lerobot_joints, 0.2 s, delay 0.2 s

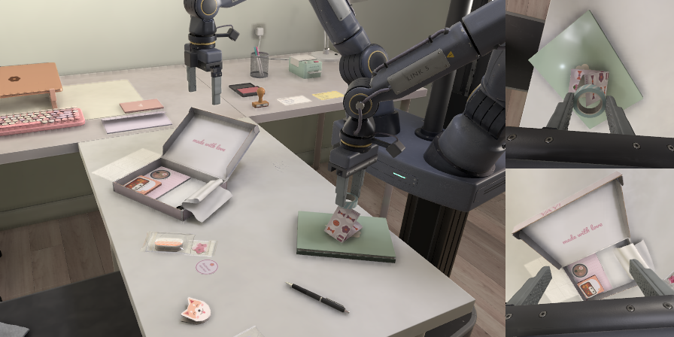R joints 8 28 -1 78 -20 73 -3, 515 -340 235, 0 0 -100, 0 100 0, 110. L joints 2 38 25 110 -45 52 -29, 416 100 112, 0 0 -100, 99 13 0, 43. Torso joints 463. Camera 1100 658 628, -53 -70 -47, -81 59 3
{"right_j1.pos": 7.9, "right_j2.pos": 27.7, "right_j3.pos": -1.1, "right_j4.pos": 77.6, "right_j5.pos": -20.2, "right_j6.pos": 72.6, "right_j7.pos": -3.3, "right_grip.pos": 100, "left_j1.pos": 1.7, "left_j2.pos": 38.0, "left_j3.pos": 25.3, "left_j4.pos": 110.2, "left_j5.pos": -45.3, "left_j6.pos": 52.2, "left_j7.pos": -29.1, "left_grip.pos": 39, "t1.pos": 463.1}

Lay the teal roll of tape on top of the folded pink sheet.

{"right_j1.pos": 7.9, "right_j2.pos": 27.6, "right_j3.pos": -1.1, "right_j4.pos": 77.6, "right_j5.pos": -20.2, "right_j6.pos": 72.6, "right_j7.pos": -3.3, "right_grip.pos": 100, "left_j1.pos": 3.3, "left_j2.pos": 38.9, "left_j3.pos": 25.6, "left_j4.pos": 111.3, "left_j5.pos": -47.4, "left_j6.pos": 50.9, "left_j7.pos": -28.6, "left_grip.pos": 35, "t1.pos": 462.7}
